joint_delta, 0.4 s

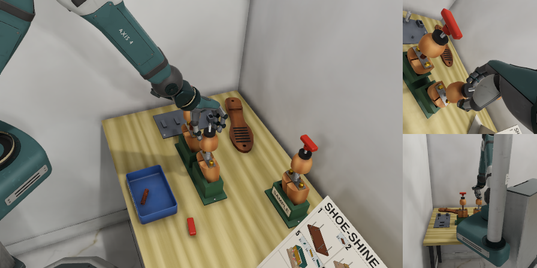R joints 41 30 119 -8 -21, 467 -348 1012, -9 -21 -97, 91 -41 0, 48, tips 15 15 125, 21 78 126, 4 78 125. Torso joints 743. Base. Camera -187 -633 1687, 65 31 -69, 46 -89 4

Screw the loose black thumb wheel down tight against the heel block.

R500500500501501476t501513500i500486500m500487500 B500500500
